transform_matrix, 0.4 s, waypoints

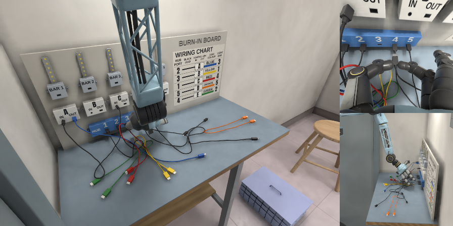R 794 348 77, 75 4 -66, 13 -99 10, 8, tips 0 -18 159, 30 102 172, 0 13 160, -30 101 173. Camera 147 392 505, 83 -22 -51, -27 -96 -3
matrix: 0.643 0.134 0.754 0.794 0.162 -0.986 0.037 0.348 0.748 0.098 -0.656 0.077; gripper: 0.008; thumb: 0.000 -0.018 0.159; index: 0.030 0.102 0.172; middle: 0.000 0.013 0.160; ring: -0.030 0.101 0.173

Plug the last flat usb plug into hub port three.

matrix: 0.642 0.135 0.754 0.812 0.161 -0.986 0.039 0.390 0.749 0.096 -0.655 0.063; gripper: 0.000; thumb: 0.000 0.003 0.145; index: 0.030 0.099 0.175; middle: 0.000 -0.018 0.138; ring: -0.030 0.098 0.174
